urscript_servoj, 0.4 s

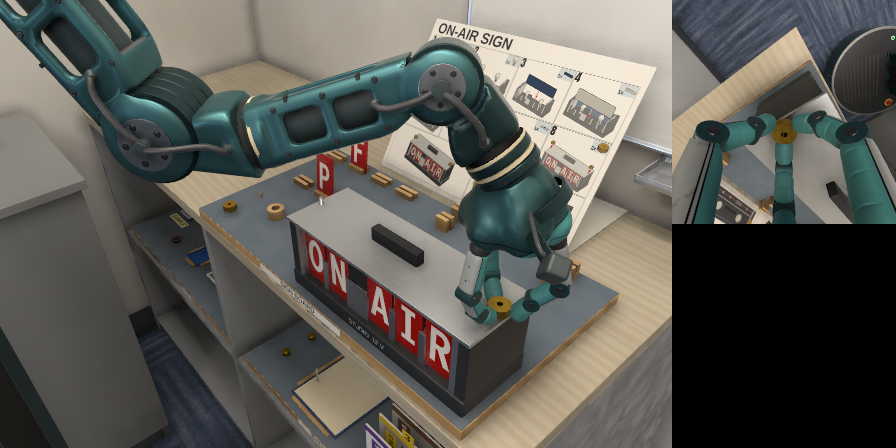R joints 29 22 84 -12 -68 -162, 502 -253 154, 1 0 -100, -70 71 -1, 19, tips 0 -17 151, 15 9 151, -16 9 152. Torso joints 830. Base. Camera 220 -598 555, 25 78 -57, 94 -35 -6
servoj([0.4987, 0.3903, 1.4746, -0.2041, -1.1900, -2.8336])
rq_move(222)
set_thumb([0.000, -0.017, 0.151])
set_index([0.015, 0.009, 0.151])
set_middle([-0.016, 0.009, 0.152])
set_torso([0.830])
set_base([0.000, 0.000, 0.0000])

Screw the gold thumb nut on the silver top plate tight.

servoj([0.4102, 0.5099, 1.2749, -0.6324, -1.4905, -2.0106])
rq_move(248)
set_thumb([0.000, -0.011, 0.148])
set_index([0.006, 0.003, 0.146])
set_middle([-0.006, 0.003, 0.146])
set_base([0.000, 0.000, -0.0001])
